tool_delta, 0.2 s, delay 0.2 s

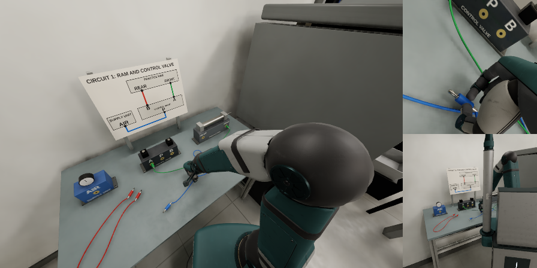R -48 639 341, 11 99 -12, -58 16 80, 2, tips 18 34 107, 19 57 109, 6 44 67. Base. Camera 658, 0 69 72, 100 0 0

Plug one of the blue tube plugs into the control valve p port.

R499495472500500500498t500507496i502492495m500501497 B500500500
